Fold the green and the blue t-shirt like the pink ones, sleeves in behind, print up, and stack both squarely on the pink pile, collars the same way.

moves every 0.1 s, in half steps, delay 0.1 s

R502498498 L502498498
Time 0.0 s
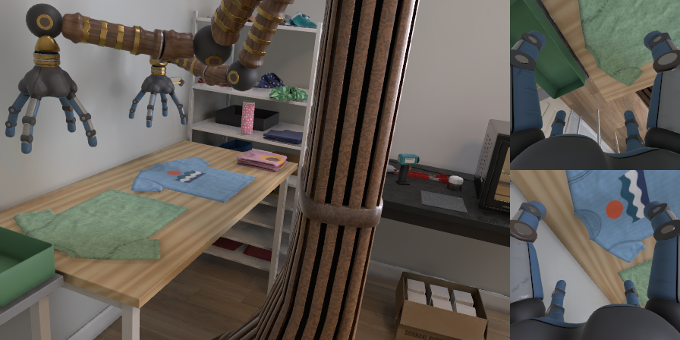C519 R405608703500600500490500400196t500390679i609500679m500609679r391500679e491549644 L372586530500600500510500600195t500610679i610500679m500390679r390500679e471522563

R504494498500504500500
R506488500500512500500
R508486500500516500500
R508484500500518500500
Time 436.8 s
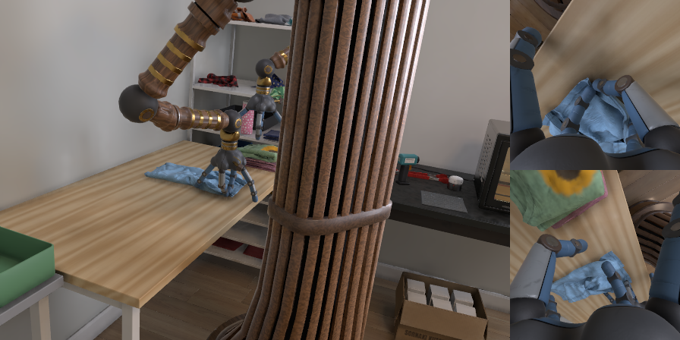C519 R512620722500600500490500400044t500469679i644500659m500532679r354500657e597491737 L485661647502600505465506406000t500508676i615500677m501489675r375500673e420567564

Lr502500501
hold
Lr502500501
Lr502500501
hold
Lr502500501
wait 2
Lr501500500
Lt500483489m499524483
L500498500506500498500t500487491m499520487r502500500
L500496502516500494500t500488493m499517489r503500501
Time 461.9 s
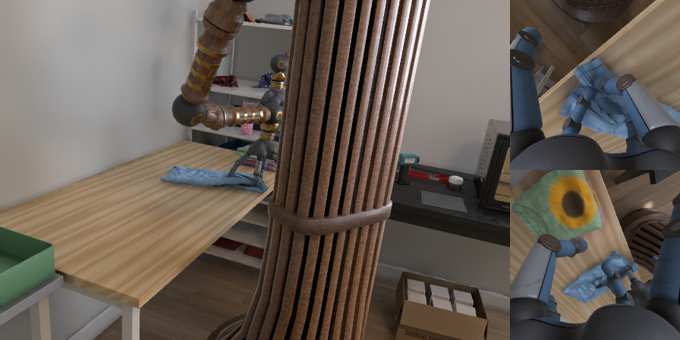C519 R527615734500600500490500400044t500469679i644500659m500532679r354500657e612483736 L514657671489599492475490404000t500511677i615500677m500492676r385500677e451575601

L514498490
L512500492
L512500494
L510498494
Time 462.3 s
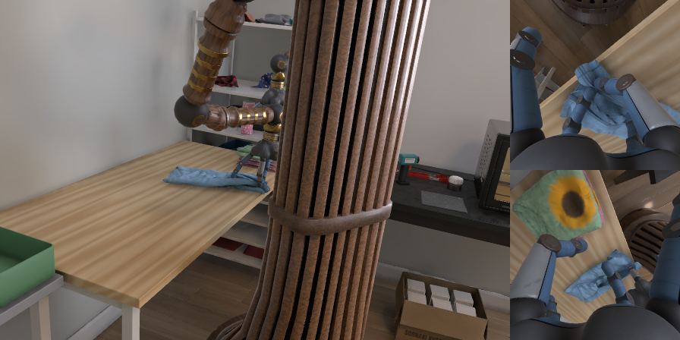C519 R527615734500600500490500400044t500469679i644500659m500532679r354500657e612483736 L517657670489599492475490404000t500511677i615500677m500492676r385500677e453576601

hold
hold
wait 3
L498494498
L496492502500498500500
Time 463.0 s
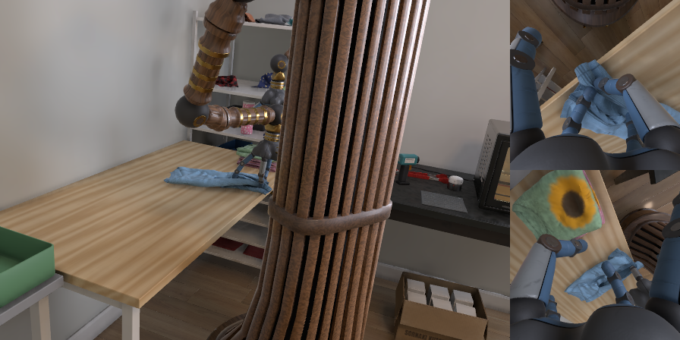C519 R527615734500600500490500400044t500469679i644500659m500532679r354500657e612483736 L518657670489599492475490404000t500511677i615500677m500492676r385500677e453576601

L496490504500496500500
L496488504500496500500
L494488504500496500500
L492488504500494500500
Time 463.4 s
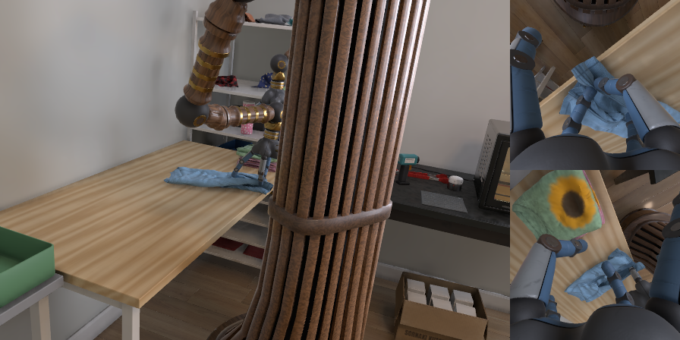C519 R527615734500600500490500400044t500469679i644500659m500532679r354500657e612483736 L518655671489599492477489403000t500511677i615500677m500492676r385500677e453576602

L492488506500494500500
L494488508502494500500
L494490510502496500500
L492490512500496498500
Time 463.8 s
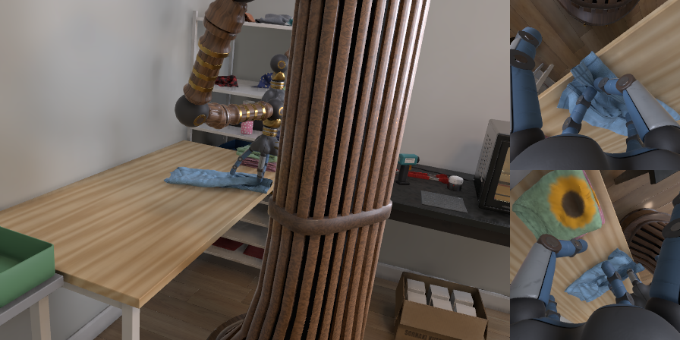C519 R527615734500600500490500400044t500469679i644500659m500532679r354500657e612483736 L516653673490599492481490402000t500511677i615500677m500492676r385500677e453576602

L492492514500494498500
L492494516500494500500
L494496516500494500500
L494496516500494500500
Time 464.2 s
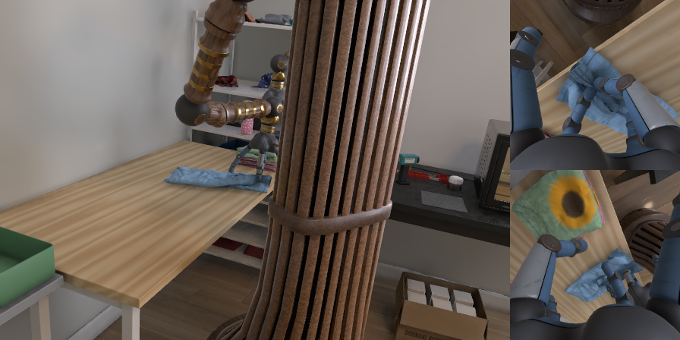C519 R527615734500600500490500400044t500469679i644500659m500532679r354500657e612483736 L515651676491599491485490402000t500511677i615500677m500492676r385500677e453575604

L494500516502494500500
L494502514502494500500
L494506512500494500500
L494508510500494498500
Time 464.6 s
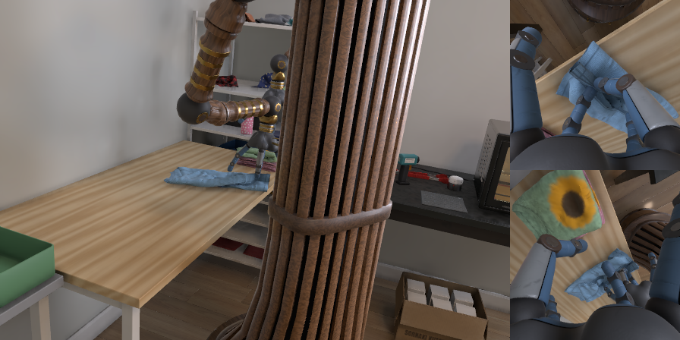C519 R527615734500600500490500400044t500469679i644500659m500532679r354500657e612483736 L514651680491599491490490401000t500511677i615500677m500492676r385500677e454574606

L496508506502496498500
L498510504502496500500
L498512502500494500500e502496510
L500512498500494500500e502496508
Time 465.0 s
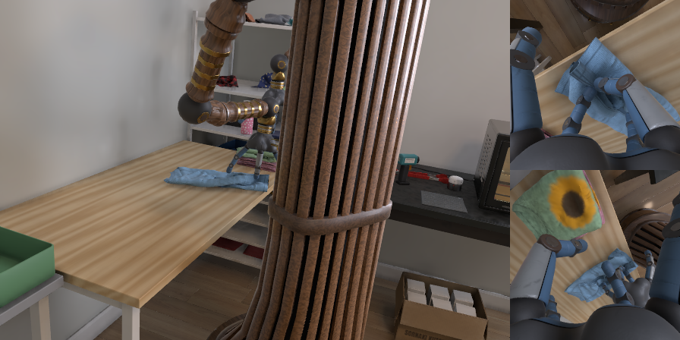C519 R527615734500600500490500400044t500469679i644500659m500532679r354500657e612483736 L513654682492599490494490401000t500511677i615500677m500492676r385500677e455574607

L498512498500496500500
L498512496500496500500
L500510496
L500510496502498500500
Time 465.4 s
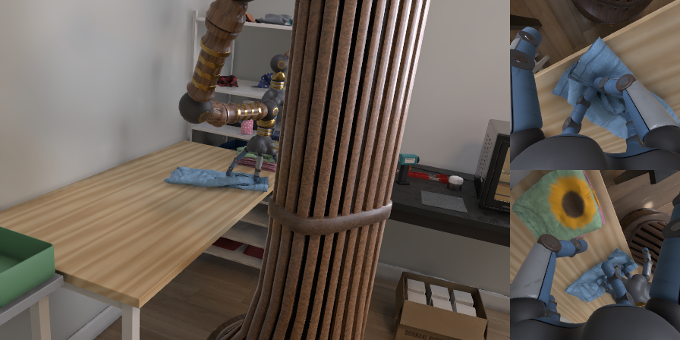C519 R527615734500600500490500400044t500469679i644500659m500532679r354500657e612483736 L513656683492599489497489401000t500511677i615500677m500492676r385500677e455574607

L502506496
L506502496500498500500
L510498496
L510498496
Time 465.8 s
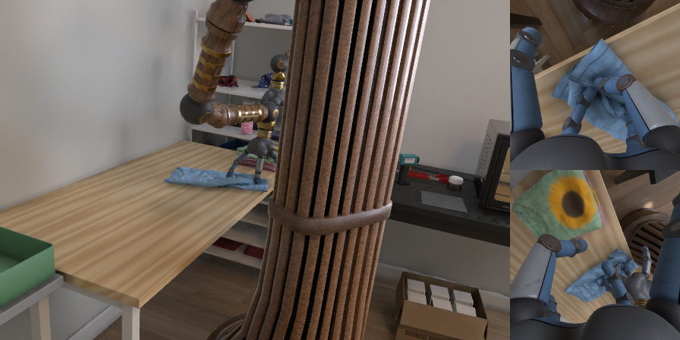C519 R527615734500600500490500400044t500469679i644500659m500532679r354500657e612483736 L513658682492599490499490401000t500511677i615500677m500492676r385500677e456575607

L510498496
L512498496
L512498496
L512500496
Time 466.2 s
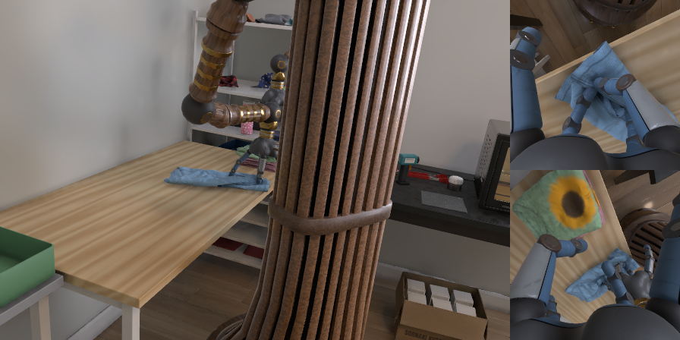C519 R527615734500600500490500400044t500469679i644500659m500532679r354500657e612483736 L515658682492599490499490401000t500511677i615500677m500492676r385500677e458575608

L512500498
L512498498
L510498496
L510498496
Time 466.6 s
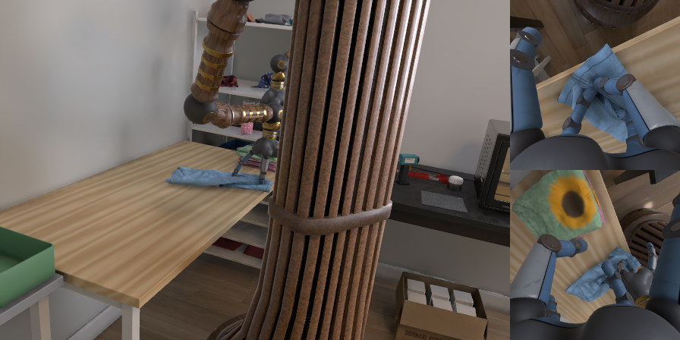C519 R527615734500600500490500400044t500469679i644500659m500532679r354500657e611483736 L519658682492599490499489401000t500511677i615500677m500492676r385500677e459575609

L510498496
L510498496
L510500496
L508500498
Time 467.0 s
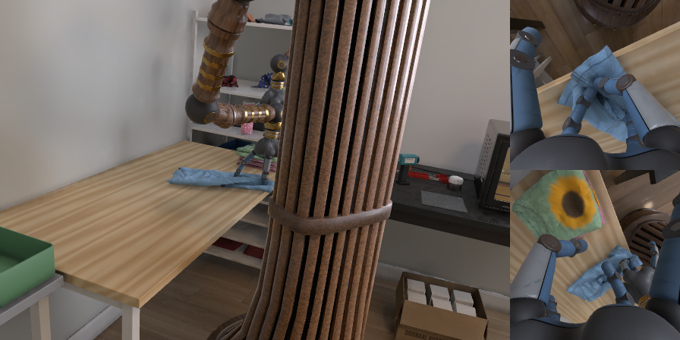C519 R527615734500600500490500400044t500469679i644500659m500532679r354500657e611483736 L521658682492599490499490401000t500511677i615500677m500492676r385500677e460575609

hold
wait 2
L500498496
hold
hold
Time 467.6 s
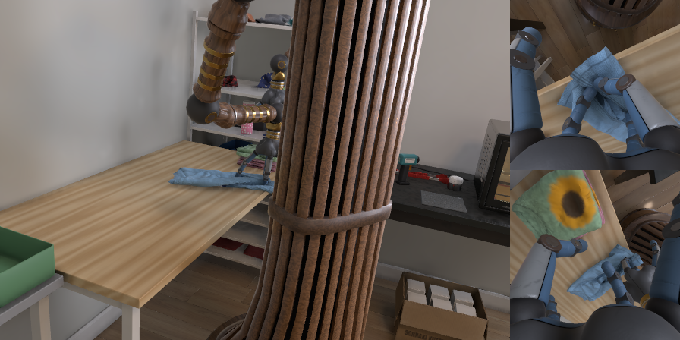C519 R527615734500600500490500400044t500469679i644500659m500532679r354500657e611483736 L522658682493599490499490401000t500511677i615500677m500492676r385500677e461575610

L504498496
L506498494
L508498494
L508498494
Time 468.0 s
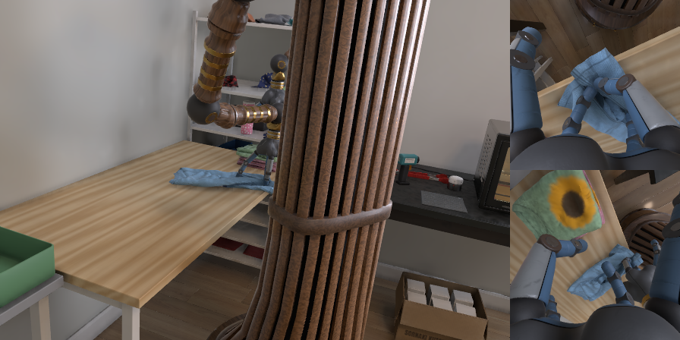C519 R527615734500600500490500400044t500469679i644500659m500532679r354500657e611483736 L523658681492599490499490401000t500511677i615500677m500492676r385500677e461575610

L508498494
L510498494
L510498494
L510500494
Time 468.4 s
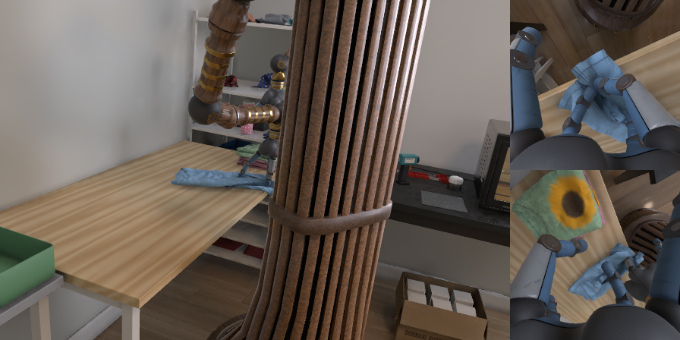C519 R527615734500600500490500400044t500469679i644500659m500532679r354500657e611483736 L525658681492599490499490401000t500511677i615500677m500492676r385500677e462575610

L510500494
L510498492
L508498492
L508498494
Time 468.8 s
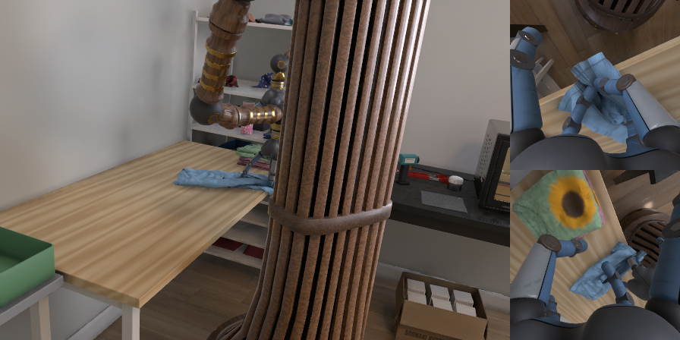C519 R527615734500600500490500400044t500469679i644500659m500532679r354500657e611483736 L527658680492599490499490401000t500511677i615500677m500492676r385500677e463575610

L508498496
L508498496
L506498494
L502496496
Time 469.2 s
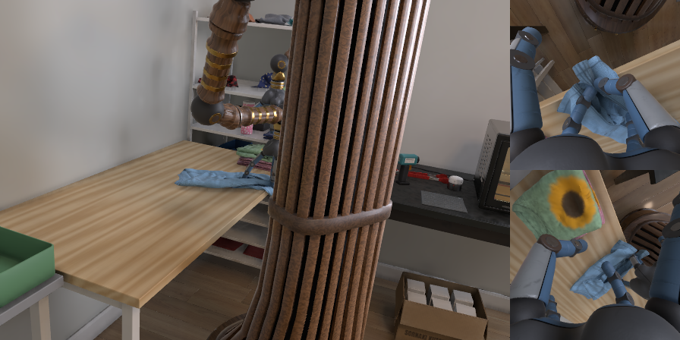C519 R527615734500600500490500400044t500469679i644500659m500532679r354500657e611483736 L530658679492599490499490401000t500511677i615500677m500492676r385500677e464575610

L498494498e494494510
L494492502
L492490504
L492490504
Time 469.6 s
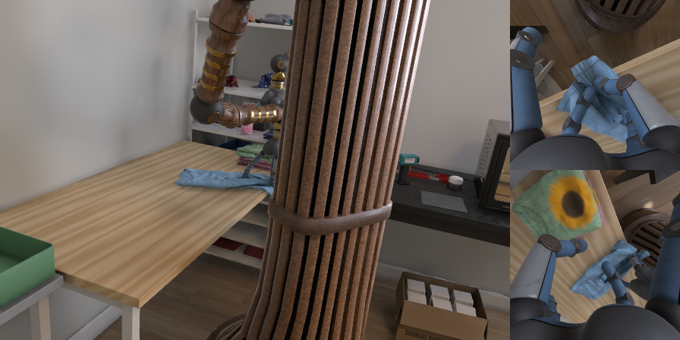C519 R527615734500600500490500400044t500469679i644500659m500532679r354500657e611483736 L529657679492599490499490401000t500511677i615500677m500492676r385500677e464575611

L492490504
L490494506
L490498506
L490500506
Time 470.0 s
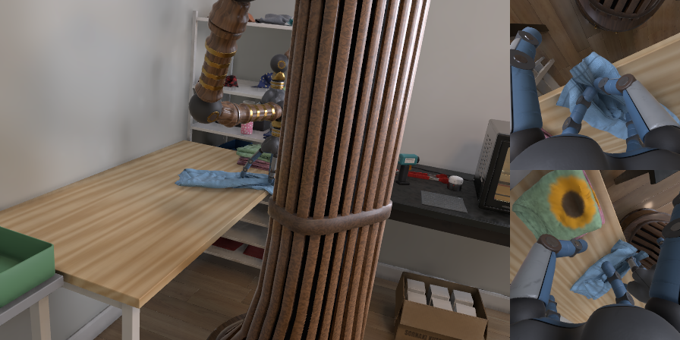C519 R527615734500600500490500400044t500469679i644500659m500532679r354500657e611483736 L527656681493599490499490401000t500511677i615500677m500492676r385500677e463574612

L490500506
L490502506
L490504504
L494502502
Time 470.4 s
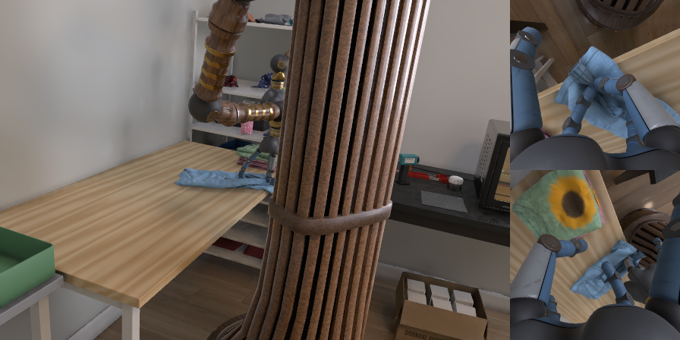C519 R527615734500600500490500400044t500469679i644500659m500532679r354500657e611483736 L525656683493599490499490401000t500511677i615500677m500492676r385500677e462574612

hold
hold
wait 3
L498498502500498500500
L498498506498496500500
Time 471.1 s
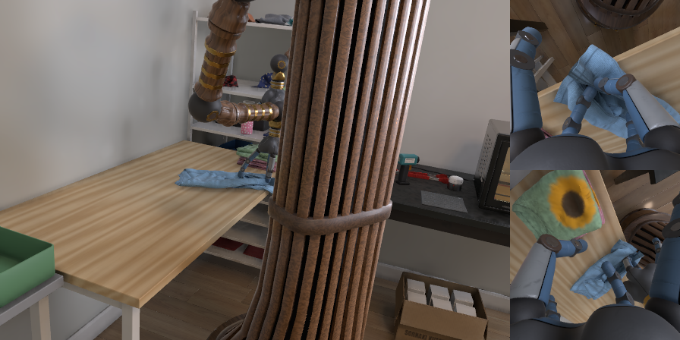C519 R527615734500600500490500400044t500469679i644500659m500532679r354500657e611483736 L525657683493599490499490401000t500511677i615500677m500492676r385500677e462574612

L500498508496496498500
L500498510496496498500
L498498508498496500500
L498498506498496500500m500527480r499500500
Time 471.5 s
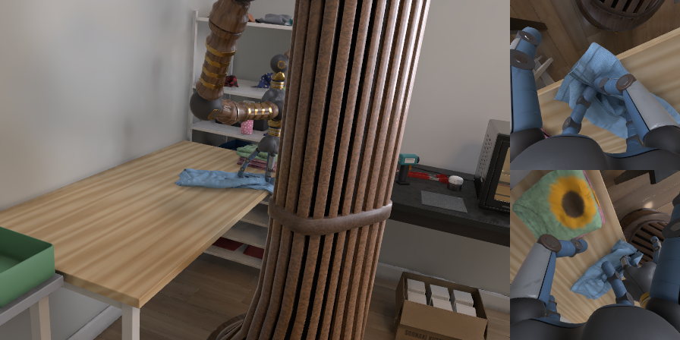C519 R527615734500600500490500400044t500469679i644500659m500532679r354500657e611483736 L525656686493599487502487401000t500511677i615500677m500492676r385500677e463572615

L500498504t500487491i508500496m500519486r492500496
L500498502t500497498i517500491m500504497r483500491
Lt500508502i527500483m500490502r478500487
L498498500t500506502i520500487m500491503r478500486
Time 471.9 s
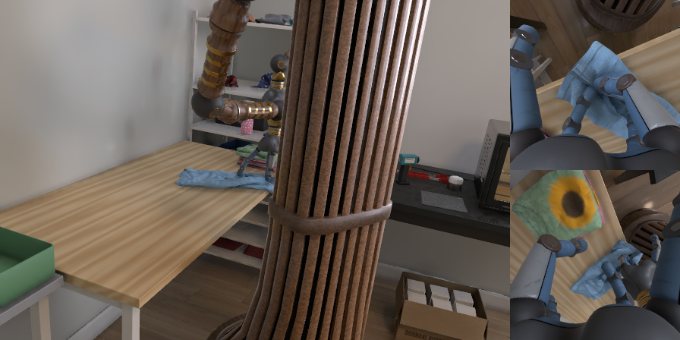C519 R527615734500600500490500400044t500469679i644500659m500532679r354500657e611483736 L525656687494599486504486401000t500511677i622500674m500492676r378500674e464571617

L498500502t500513502i516500488m500484503r485500488
Lt500504501m500494502r491500492
L500498500t500507500m500492500
L500496500t500502500i501500499m500498500
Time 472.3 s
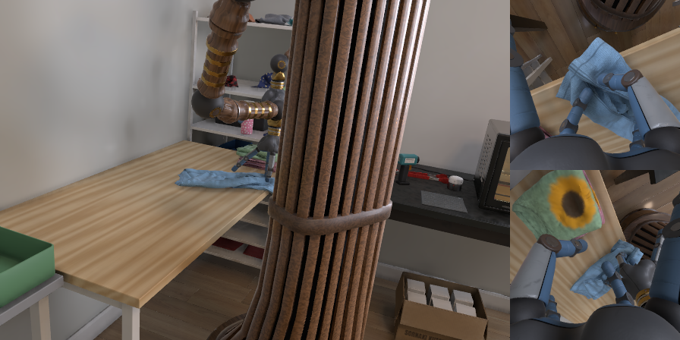C519 R527615734500600500490500400044t500469679i644500659m500532679r354500657e611483736 L524657688494599486504486401022t500521679i645500659m500479679r357500659e464571617

L498490500502496500500t500507500m500492500
L498482500502494500500t500511500m500488500
L498476500502496500500
L498474500502496500500t500507500
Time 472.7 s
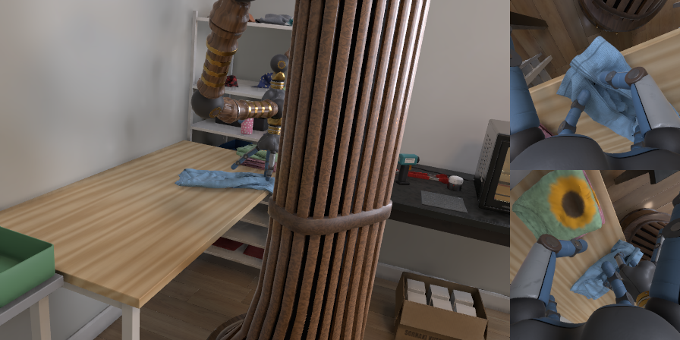C519 R527615734500600500490500400044t500469679i644500659m500532679r354500657e611483736 L524655688494599486506487401035t500528679i646500658m500473679r354500657e463571617

L496474498502494500500
L496474496502492500500
L492472494502492500500e488496500
L488470490502494500500
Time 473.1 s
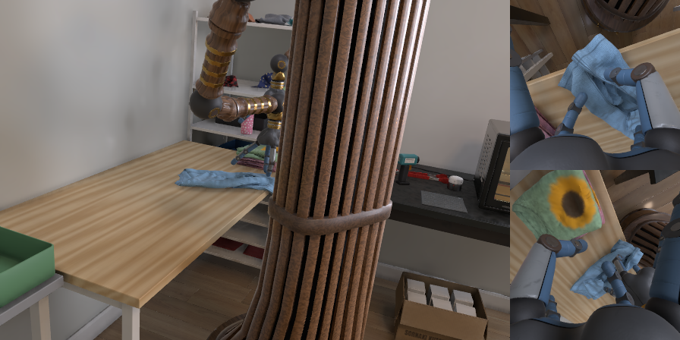C519 R527615734500600500490500400044t500469679i644500659m500532679r354500657e611483736 L524649689495599488511488401049t500535679i646500658m500466679r354500657e462572616

L484470490502494500500
L482470486500492500500
L476470482500492500500
L472470482502492500500
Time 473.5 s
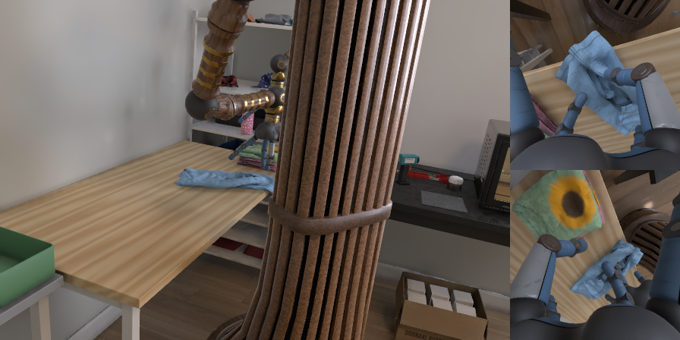C519 R527615734500600500490500400044t500469679i644500659m500532679r354500657e611483736 L521642687496599489516490402049t500535679i646500658m500466679r354500657e459572613

L468470480502492500500
R500498496t500497500m500503500 L466472476502490500500
R504500492498504502500 L464472474502490500500
R508504488496510504500 L460472472502492500500e480508470
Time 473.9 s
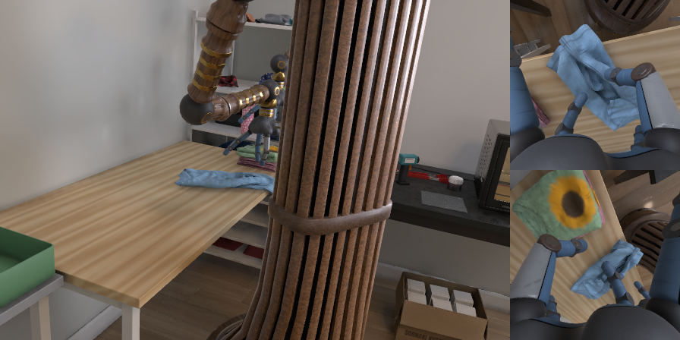C519 R527615734500600500490500400044t500468679i644500659m500532679r354500657e612483736 L514636683497600491523492403049t500535679i646500658m500466679r354500657e456575605

R512506488496512506500 L460476470502492500500
R512506486496512506500 L458476469500490502500
R512506484494512506500 L458476469500490502500
R514506484494512506500 L456478469502492500500e484504464
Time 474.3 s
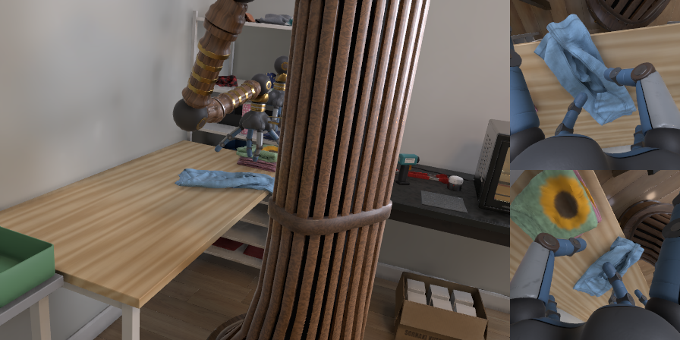C519 R530616732496600497482496402049t500466679i644500659m500534679r354500657e617485734 L505630677498600493529494405049t500535679i646500658m500466679r354500657e452578595

R514508484494514506500 L454482469502492500500e468496470
R514508482494514506500 L454484467500490500500e454488479
R514508482494514506500 L456484467500492500500e444482483
R516508482494516508500 L456484469500492500500e440478483
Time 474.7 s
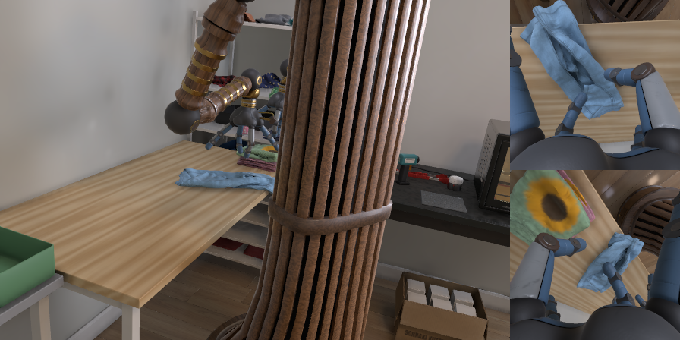C519 R533618728491599493472490404049t500466679i644500659m500534679r354500657e624489732 L496626671499600495536495407049t500535679i646500658m500466679r354500657e446578586

R516510482494516508500 L456486469500490500500e438474483
R516510480494516508500 L456488469502490500500e438470481
R516510480492518508500 L458488469502492500500e438468481
R516512480492518508500 L458488469500492500500e438466483
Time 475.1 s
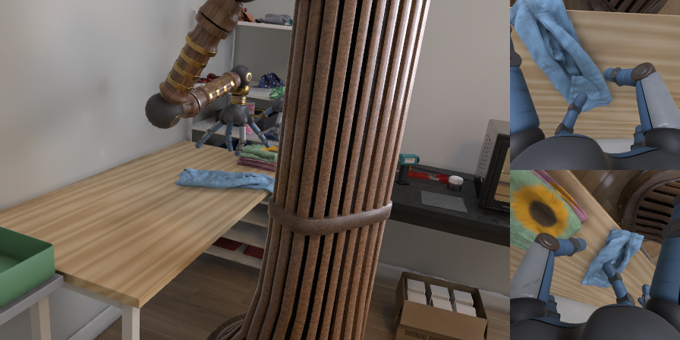C519 R536620725485598490463485408049t500466679i644500659m500534679r354500657e633493728 L488623665499600496542497409049t500535679i646500658m500466679r354500657e433573580

R516512480492518508500 L458490469500492500500e440462483
R516512478492518508500 L460492472500492500500e442460481
R516512478494518508500 L462492472502492498500e442458481
R516512478494518508500 L464492472502494498500e446458481
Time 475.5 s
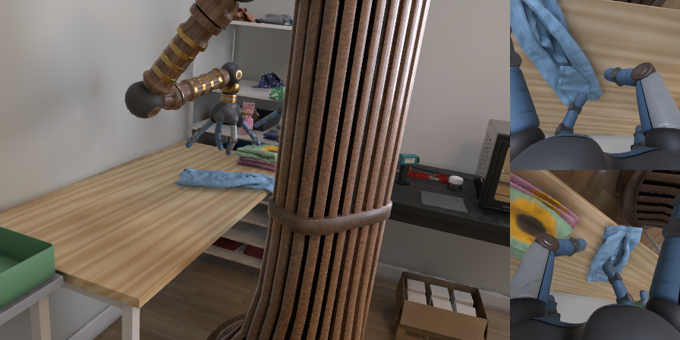C519 R539623721476596486450476417049t500466679i644500659m500534679r354500657e642497723 L478621658499600498548499412049t500535679i646500658m500466679r354500657e419565575

R516512478492518508500 L464492474500494500500e462470476
R514514478492518510500 L466494476500494500500e478484470
R514516476492518510500 L468494478502494498500
R514514476492518510500 L470494478502494500500
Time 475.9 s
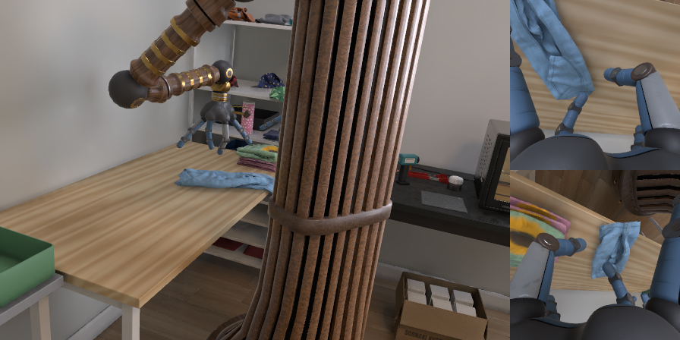C519 R542626717469594485442469425049t500466679i644500659m500534679r354500657e651503716 L471620654499600499552500415049t500535679i646500658m500466679r354500657e410558569

R512514478492518508500 L472494478500494500500
R512516478492520508500 L476496480500494500500
R510516478492520508500 L486498488
R510516476492518510500
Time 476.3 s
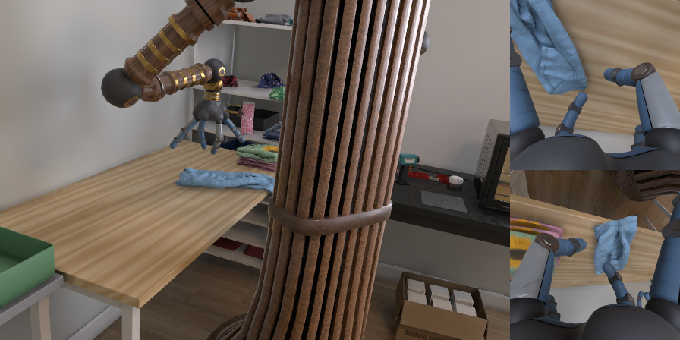C519 R545630712459590484434459438049t500466679i644500659m500534679r354500657e659509707 L464619649500600500556500417049t500535679i646500658m500466679r354500657e408557561

R512518478492518508500
R510518478492518508500
R508516476492518508500 L498498498
R508516476494518508500
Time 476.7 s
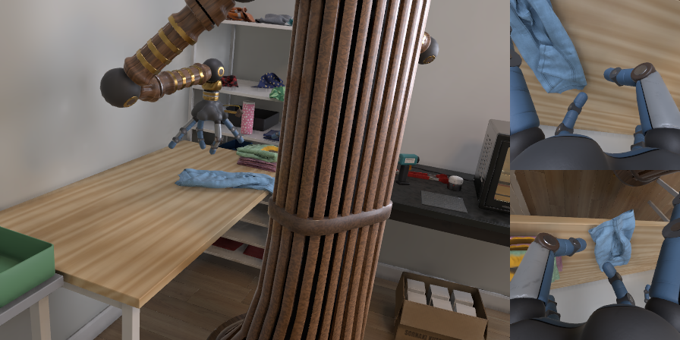C519 R547634708451586484429451450049t500466679i644500659m500534679r354500657e666516698 L463619649500600500557500418049t500535679i646500658m500466679r354500657e408556561

R508518478494518508500
R508518478492518508500
R506516478492516508500
R506516478494516508500 L500500498
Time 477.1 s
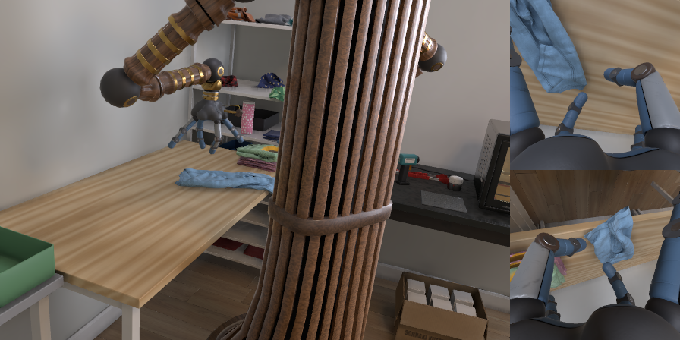C519 R549638703444582487426443464049t500466679i644500659m500534679r354500657e671522688 L463618649500600500557500418049t500535679i646500658m500466679r354500657e408556561

R504516480494516508500
R506516480494516508500
R506516480494516506500
R504514480494514506500
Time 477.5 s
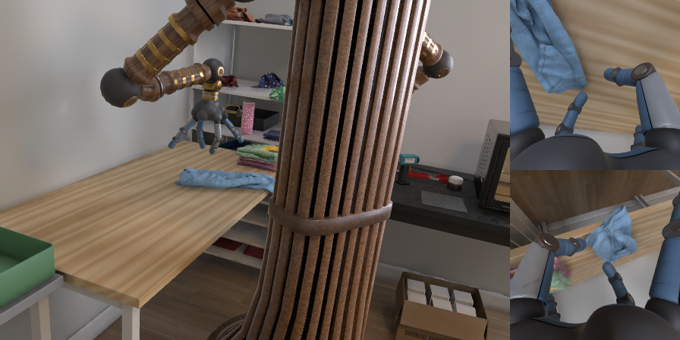C519 R550642699438578490426437476049t500466679i644500659m500534679r354500657e674526679 L463618649500600500557500418049t500535679i646500658m500466679r354500657e408556561

R504514480494514506500
R504514484496514506500
R504512482496512506500
R504512484494512506500
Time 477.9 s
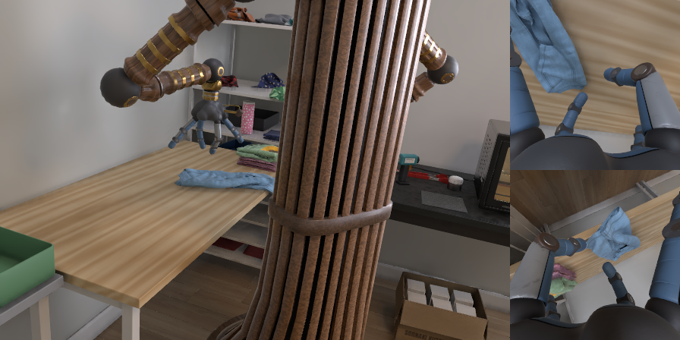C519 R551646696433574494427433488049t500466679i644500659m500534679r354500657e676531672 L463618649500600500557500418049t500535679i646500658m500466679r354500657e408556561

R504512484494510504500e504520464
R502510486496510504500e505530448
R500504492e502520462
hold
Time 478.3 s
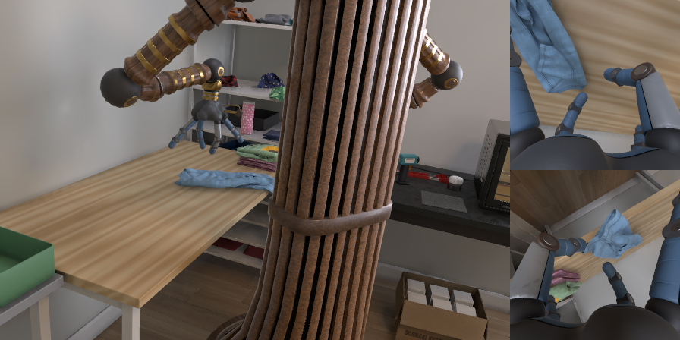C519 R552648693430571497429430497049t500466679i644500659m500534679r354500657e678535663 L463619649500600500557500418049t500535679i646500658m500466679r354500657e408556561

hold
hold
R492502496t500497500m500503500 L492498492500496498500t500497500m500502500
R484504492t500492500m500508500 L482496486500492498500t500497499i499500501m500503499r500500501
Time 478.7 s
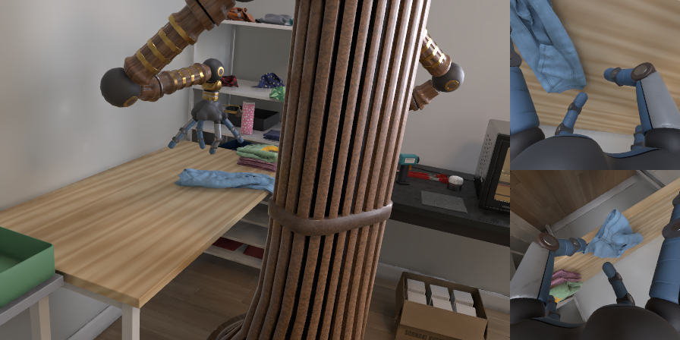C519 R552648693430571497429430497049t500466679i644500659m500534679r354500657e678536661 L463619649500600500557500418049t500535679i646500658m500466679r354500657e408556561

R480504490t500486500m500514500 L478496484500492498500t500492497i495500504m500511496r503500503
R478504490t500484500m500517500 L476496482498490498500t500499500i500500499m500501500r500500501
R476506490t500488500 L474496482498488498500t500495498i498500502m500506497r503500503
R476508490 L472496484498488496500t500503502i503500497m500496503r498500499
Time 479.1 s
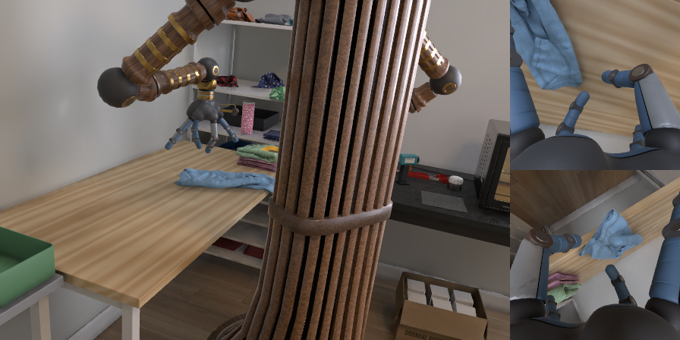C519 R548650691430571497429430497074t500453679i644500659m500546679r354500657e675539661 L459618646501600499562499421037t500529677i643500660m500472676r356500659e407556556

R476508492 L472496482498488496500m500497502
R474510492500498500500 L472494480500488498500
R474510492 L470494480500488498500
R476510492 L468496480498488498500
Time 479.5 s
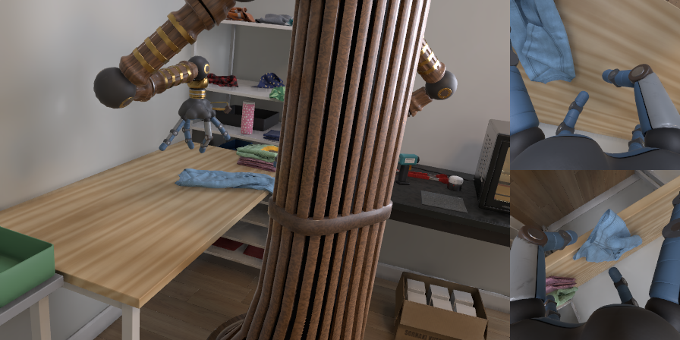C519 R542652690430571496429430497088t500446679i644500659m500554679r354500657e672544661 L453617642504600499569497428043t500532679i645500658m500469679r355500659e407555548

R478512492 L468496480498486496500i501500500
R482512494 L468494480498486496500
R482512496 L468494480498486496500
R484514496e484512512 L466496480498486498500
